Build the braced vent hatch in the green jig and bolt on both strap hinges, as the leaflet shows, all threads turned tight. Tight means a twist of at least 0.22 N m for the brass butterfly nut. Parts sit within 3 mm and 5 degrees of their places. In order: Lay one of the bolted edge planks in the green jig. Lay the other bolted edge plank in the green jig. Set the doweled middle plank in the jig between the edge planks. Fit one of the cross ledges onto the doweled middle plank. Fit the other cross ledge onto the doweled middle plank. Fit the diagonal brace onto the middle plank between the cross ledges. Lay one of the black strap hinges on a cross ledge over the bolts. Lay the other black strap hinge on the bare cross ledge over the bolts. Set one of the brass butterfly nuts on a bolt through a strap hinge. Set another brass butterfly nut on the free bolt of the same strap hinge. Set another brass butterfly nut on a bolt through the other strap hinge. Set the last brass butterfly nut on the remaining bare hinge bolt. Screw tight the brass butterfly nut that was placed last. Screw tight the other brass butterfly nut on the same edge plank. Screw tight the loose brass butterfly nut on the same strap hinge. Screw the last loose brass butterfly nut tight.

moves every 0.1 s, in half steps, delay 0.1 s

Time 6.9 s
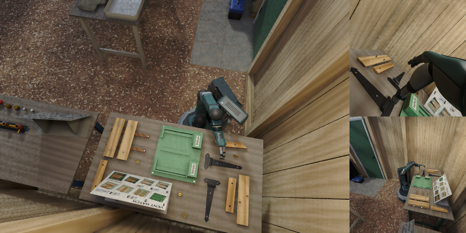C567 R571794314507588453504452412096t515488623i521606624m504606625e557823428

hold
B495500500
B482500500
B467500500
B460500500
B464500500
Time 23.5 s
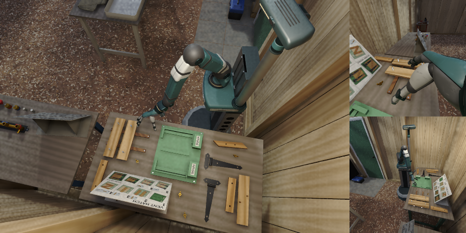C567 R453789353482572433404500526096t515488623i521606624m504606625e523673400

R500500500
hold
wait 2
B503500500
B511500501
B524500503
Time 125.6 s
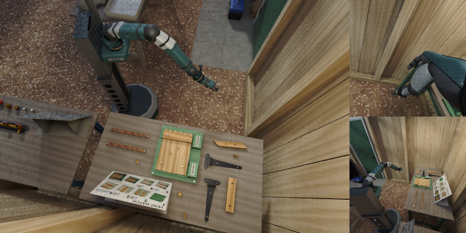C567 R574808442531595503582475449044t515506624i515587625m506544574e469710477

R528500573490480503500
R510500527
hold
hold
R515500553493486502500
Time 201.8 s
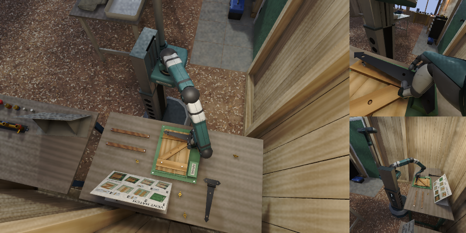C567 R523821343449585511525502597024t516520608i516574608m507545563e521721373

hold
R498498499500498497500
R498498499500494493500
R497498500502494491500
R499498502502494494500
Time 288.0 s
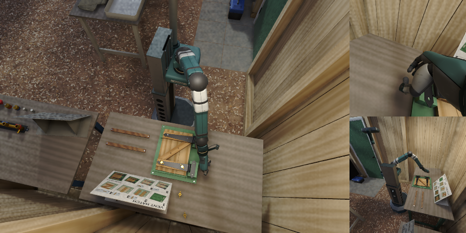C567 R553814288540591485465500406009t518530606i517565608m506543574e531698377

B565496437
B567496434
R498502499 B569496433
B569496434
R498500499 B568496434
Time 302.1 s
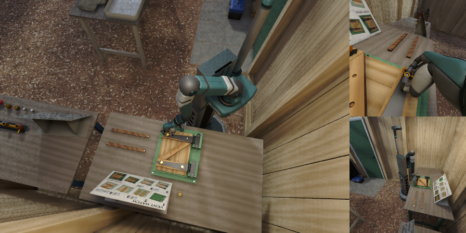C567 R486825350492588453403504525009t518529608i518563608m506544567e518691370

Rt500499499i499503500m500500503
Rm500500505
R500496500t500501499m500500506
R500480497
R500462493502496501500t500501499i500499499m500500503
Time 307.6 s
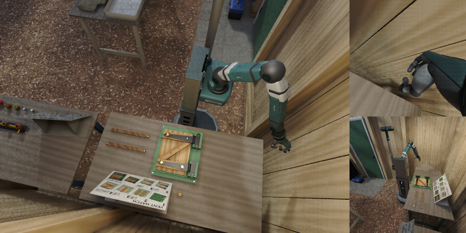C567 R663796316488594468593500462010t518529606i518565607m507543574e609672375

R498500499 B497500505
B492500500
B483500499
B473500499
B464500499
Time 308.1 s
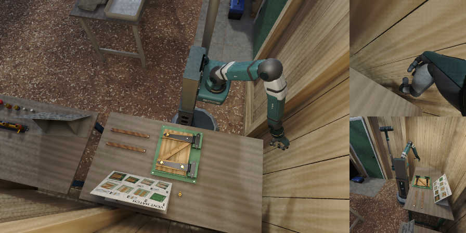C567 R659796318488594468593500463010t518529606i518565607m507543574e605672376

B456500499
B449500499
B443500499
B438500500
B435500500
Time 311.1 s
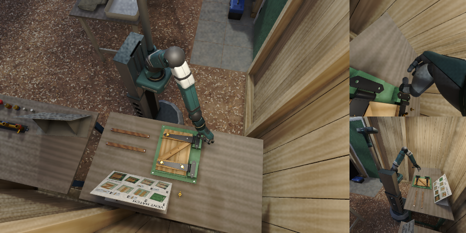C567 R541796326482594471584500446010t518529606i518565607m507543574e498672393

B500500432
B499500428
B499500424
B499500421
B500500420
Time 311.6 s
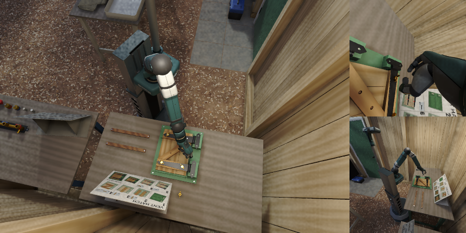C567 R504796306475594477566500425010t518529606i518565607m507543574e482672384

R498500499 B500500420
B499500420
B499500421
B499500425
B500500429
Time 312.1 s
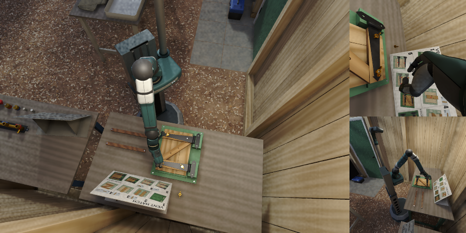C567 R460796298469594486541500409010t518529606i518565607m507543574e462672378

B500500434
R500500500 B500500439
B499500447
B499500454
R502498501 B500500462
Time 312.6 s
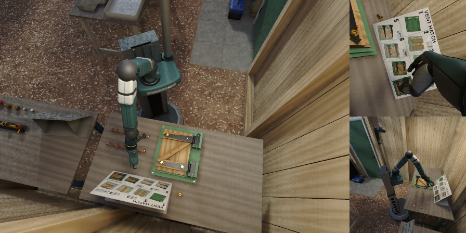C567 R430796300467594492521500402010t518529606i518565607m507543574e449672378

B500500470
B500500479
R500500500 B500500489
R503500500
hold
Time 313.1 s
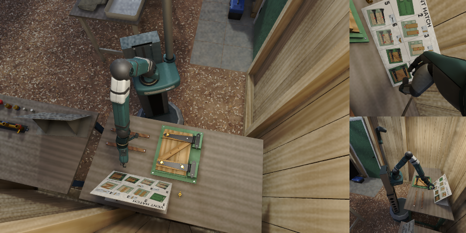C567 R418796303466594495513500401010t518529606i518565607m507543574e442672379

R500500500
hold
hold
hold
R516500489500496500500
R533500479500492500500
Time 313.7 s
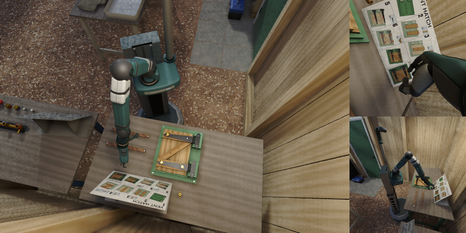C567 R419796302466594495514500401010t518529606i518565607m507543574e443672379

R554500468500488500500
R571500458500484500500
R590500452500480500500
R605500448500478500500
R617500449500476500500
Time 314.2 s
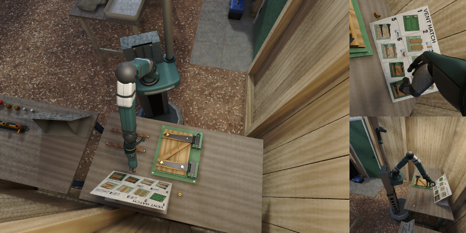C567 R437796292467594490528500404010t518529606i518565607m507543574e451675374

R623500454500476500500
R628500461500476497500
R629500466500476497500
R630502472500476500500
R631504477500478500500
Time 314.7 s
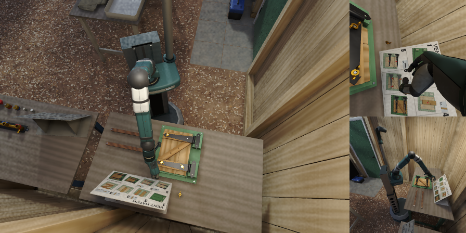C567 R470796281470594484549500413010t518529606i518565607m506543574e465679370

R626518471500480497500
R612536459498482499500
R587562440500488500500
R559580427501494498500
R537586423
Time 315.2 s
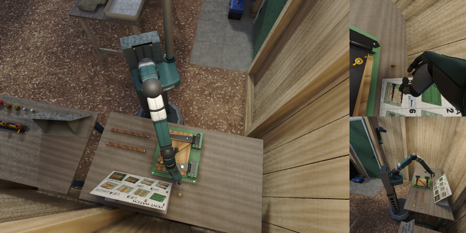C567 R497804272473594480562501421010t518529606i518565607m506543574e475691363

R523584428
R516576437
R512566447
R507556460
R502548474
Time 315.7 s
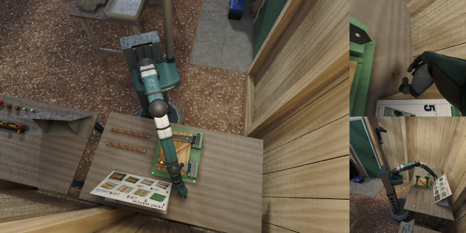C567 R505825254474595480562501422010t518529606i518565607m506543574e480720351

R501538486
R499530494
R498518499
hold
hold
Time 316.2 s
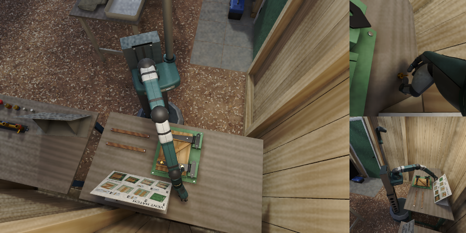C567 R505835250474594480562500422010t518529606i518565607m506543574e480732350

hold
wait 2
R498504499501502498500
R498508499
R500510500
R500508500
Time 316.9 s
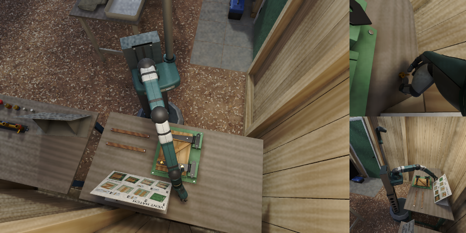C567 R505836250474595480562500421010t518529606i518565607m506543574e480733349

R500510500
R500512500
R500512500
R500508500
hold
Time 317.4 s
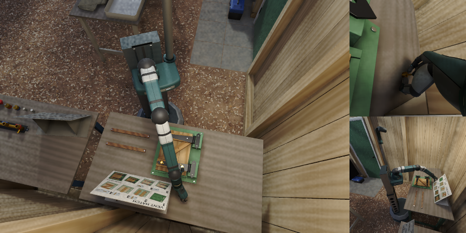C567 R505839250474595480562500421010t518529606i518565607m506543574e480736349

R500502500
R500502500
R500504500
R500504500
R500506500
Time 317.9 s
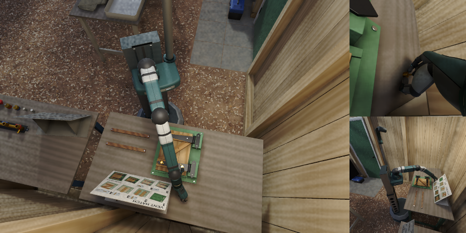C567 R505840250474595480562500421010t518529606i518565607m506543574e480737349

hold
R499506502
R499508502
R499508502500500500500
Rm499500501
R500500500
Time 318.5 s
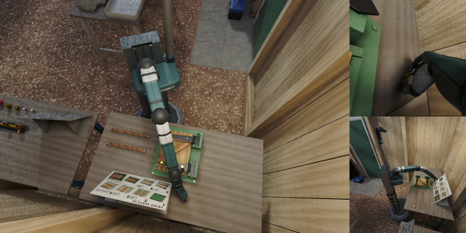C567 R505840249475595480561500421010t518529606i518565607m507544573e480738349

Ri500500501
Rm500500502
hold
hold
Ri500499500
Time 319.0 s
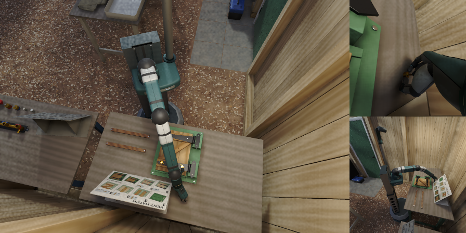C567 R505840249475595480562500421010t518529606i518565608m506543575e480737349

hold
R499502502t500505500i501494500m500501500
hold
Ri501495500m500500499
Rt500498499i500499499
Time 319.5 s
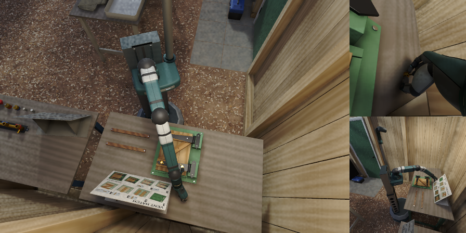C567 R505840250475595480562500421005t518532607i518561608m506544575e480737349

R497502500t500500498i500497498m500500498
Rt500502498m500500497
Ri500497499m500500497
Rm500500497
Rt500502499i500496499m500500497
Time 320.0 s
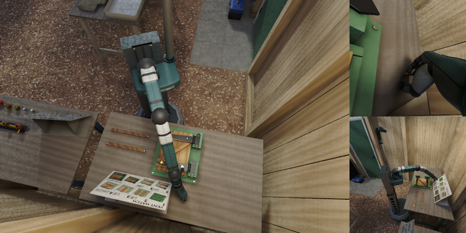C567 R505840250474595480561500421004t518532606i518560607m506544571e480737349

Rt500501500i500497500m500500497
Rm500500497
R500500500
R500496500m501500500
R500490500m500500501
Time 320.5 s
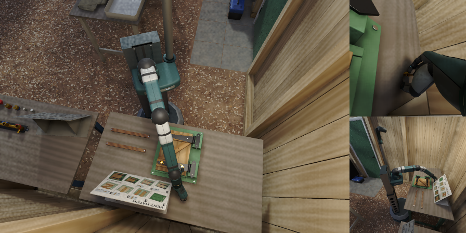C567 R505840250474595480561500421004t518533606i518560608m506544567e480737349

R500484500
R500478500
R500468500
R502460504
R510446520500498500500
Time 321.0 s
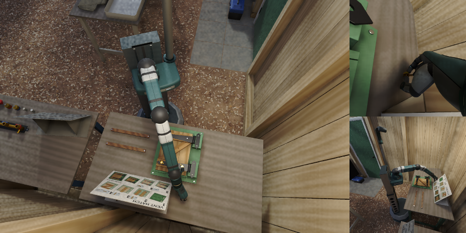C567 R505834250475595480562500421004t518533606i518560609m506544568e480730350

R519436541500496500500
R529430566500494500500
R538432587500490500500
R541440602502488501500
R540450611502488501500i501497498
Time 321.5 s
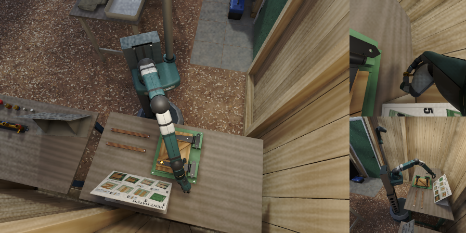C567 R512817266476594478566499425004t518533606i518560609m506544568e483702358

R536462616503488500500i501496497m500500499
R534470622503488500500
R530476624502486501500t500502499m500500498
R525482625502486501500
R518488627502486501500m500501498
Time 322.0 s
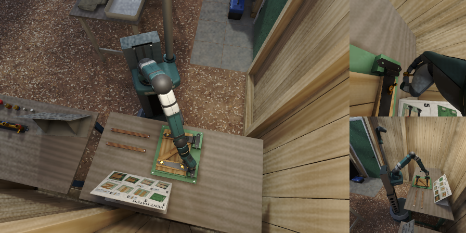C567 R520808299479594475575499434004t518533606i518559608m506544566e486682374

R514496629502486501500
R510510622503486500500
R505522611503488500500
R500532594500490500500
R497538578500490500500
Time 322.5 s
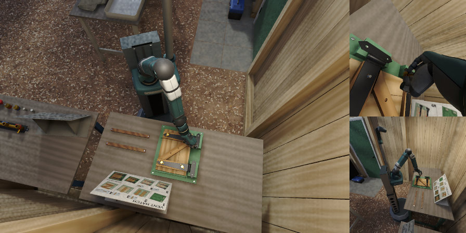C567 R521808328482595473582500443004t518533606i518559608m506545565e489675382

R498540553t499501499
R499540534502496501500i500497499
R500536517t499500499i500498499m500499501
R501530506m500499502
R502516501
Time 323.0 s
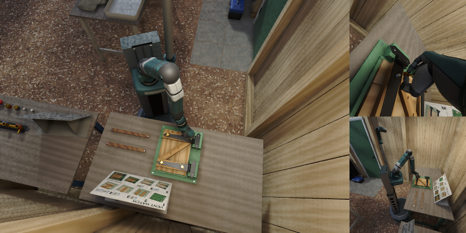C567 R520820341483594472585500448004t518532606i518560608m506544565e495682378

Rt500501500m500500502
R500500500
hold
hold
R499502502498506493500
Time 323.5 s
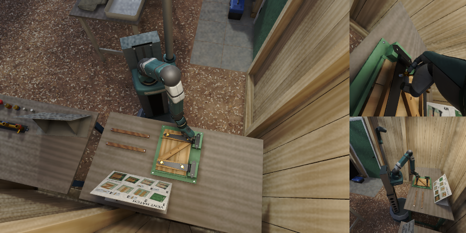C567 R521821341483595472585500448004t518532606i518560608m506544567e496683378

R499506502495510486500
R500508500496506489500
R500508500
R500508500
R500506500500500500500
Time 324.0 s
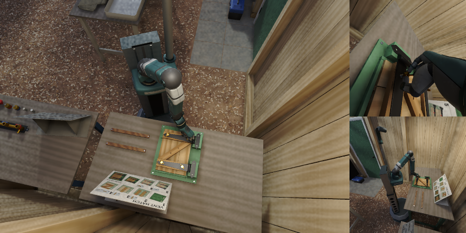C567 R521823342488595471582493444004t518532606i518560608m506544568e497686376

R500506500
R500506500
hold
hold
hold
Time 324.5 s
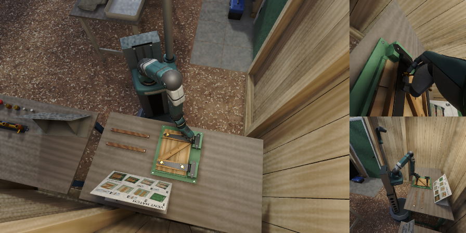C567 R521824341488595471582493444004t518532606i518560608m506544568e498687375

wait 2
R498502499
hold
R500502500i500499500
Rt500499500i500501500
Rt500496501i500503500
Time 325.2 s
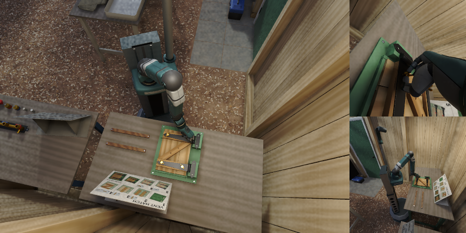C567 R521825341488595471582493444005t518532606i518560608m506544568e498687375

Rt500495500i500504499
hold
Rt500499500i499503500m500500503
Rm500500505
R499498502t500501500
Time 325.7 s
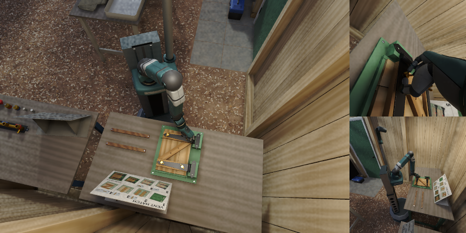C567 R521825341488595471582493444012t518528607i518565608m506544569e498687375

R499484502m500500503
R500470500m500500502
R500462500
R498460499m500500501
R498466499
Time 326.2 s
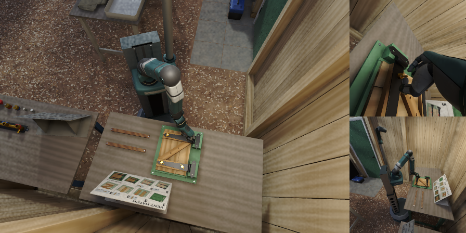C567 R521818342488595470582493444011t518528607i517566608m506544574e495682378

R500474500
R500486500
hold
hold
hold
Rt513506502i500506503m500500505
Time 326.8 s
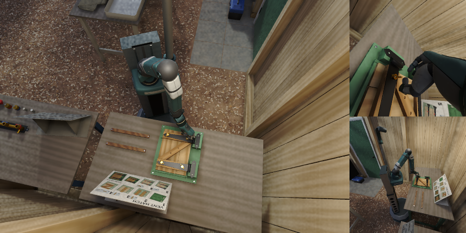C567 R521813341488595471582493444011t518528607i517566608m506544574e493677382

Rt535523500i497535509m498511532
Rt545541489i503559501m496554551
Rt535554475i508563487m498598528
Rt508554467i508538485m500597494
Rt493537475i507517489
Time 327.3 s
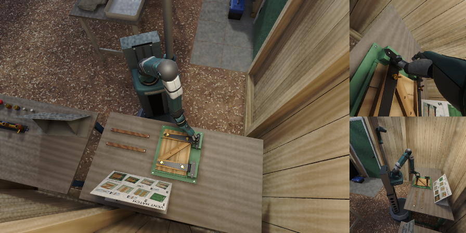C567 R520813341488595471582493444035t570584587i522635604m503633618e493677382

Rt490518488i504506495m501511492
Rt494503500i499494506m500492506
Rt495487509i492464524m499455520
Rt488471513i491430527m500414500
Rt477459507i495424515m502410463
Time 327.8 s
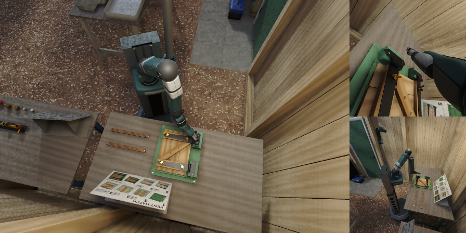C567 R521813341488595471582493444010t556594583i520619618m503620623e493677382

Rt468457496i499444501m503444454
Rt476469493i501473496
Rt486482496
Rt495494498i500496499m500499494
R499500502501502498500t497498498i500497499m500500495
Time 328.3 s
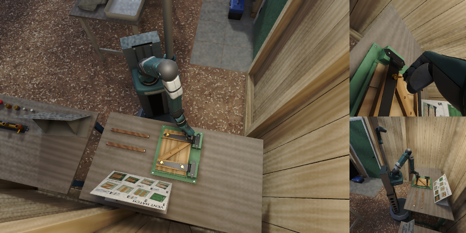C567 R521813341488595471582493444000t523545582i517550625m506544578e493677382

R496498502502508494500m500500496
R493496502506514489500t499499499
R490494503507522483500
R486494505509528477500
R485494507511530476500
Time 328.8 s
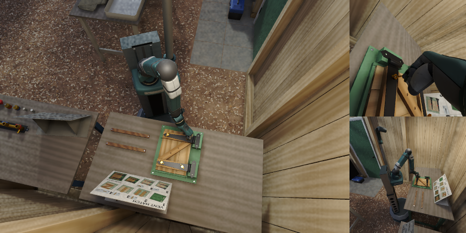C567 R519812343496597478571487431000t521544580i517548624m506544575e491677382

R486496505511528478500
R489498504509524482500
R489502504506520485500
R493508502504512488500
R496514502502508494500
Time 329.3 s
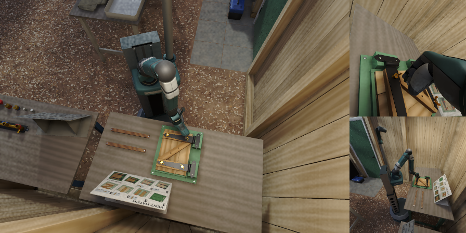C567 R517813344508598485553483417000t521544580i517548624m506544575e490678380

R498510499
hold
hold
R499500502500500500500
hold
R500500500
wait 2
R500510500
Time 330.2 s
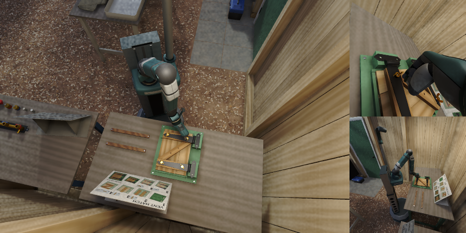C567 R516814344509598485551483416000t521544580i517548624m506544575e491679379

R502522501
R503526500
R502524501500498500500
R507514508499496502500
R516506512500494500500
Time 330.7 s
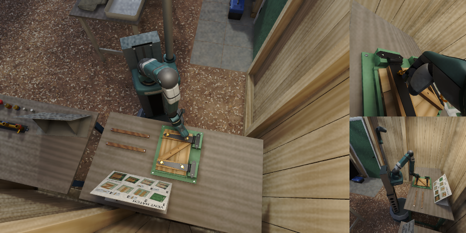C567 R517819344509598485552483416000t521544580i517548624m506544575e493684375

R531502513500492500500
R541500508500490500500
R540500490i500501501
R531500468i500502501
R505500459500504500500
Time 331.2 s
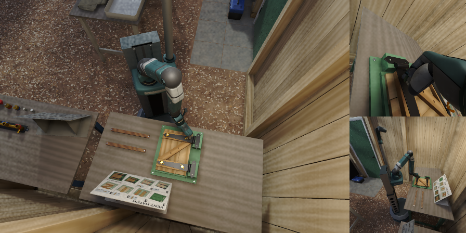C567 R525820345510598486557483420000t521544580i518545624m506544575e497685377

R477500463500510500500i499503501
R458500479500512500500i499503501
R452500497500510500500
R460500518500506500500
R474502535
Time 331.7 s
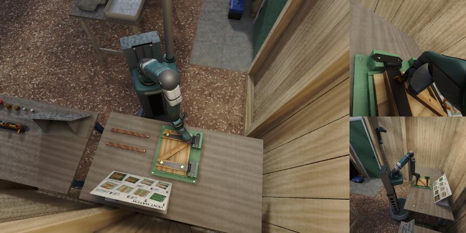C567 R518820339509598485551483416000t521544580i517550625m506544575e493685374

R499502542500494500500
R524502535500488500500
R541500518500488500500i501496499
R552500501500488500500i500497499
R543500479500494500500
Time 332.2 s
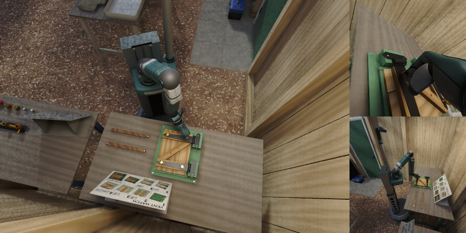C567 R521820347510598486556483419000t521544580i517547624m506544575e497685377

R522500459500502500500
R494500458500508500500
R471500469500510500500i499504501
R457500488500512500500i499504501
R451500506500510500500
